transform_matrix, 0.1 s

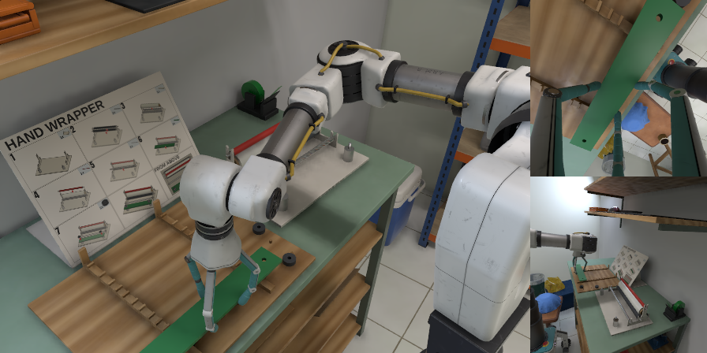R 359 209 897, 0 0 -100, -99 -13 0, 71, tips 0 -44 200, 36 19 200, -36 19 200. Base. Camera -79 510 1616, 57 -54 -62, -68 -73 1
matrix: 0.134 -0.991 0.002 0.359 -0.991 -0.134 0.004 0.209 -0.004 -0.002 -1.000 0.897; gripper: 0.071; thumb: 0.000 -0.044 0.200; index: 0.036 0.019 0.200; middle: -0.036 0.019 0.200
base: 0.000 0.000 0.000

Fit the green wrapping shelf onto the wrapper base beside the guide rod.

matrix: 0.134 -0.991 0.000 0.372 -0.991 -0.134 0.004 0.172 -0.004 -0.001 -1.000 0.935; gripper: 0.056; thumb: 0.000 -0.028 0.198; index: 0.028 0.006 0.198; middle: -0.028 0.006 0.198
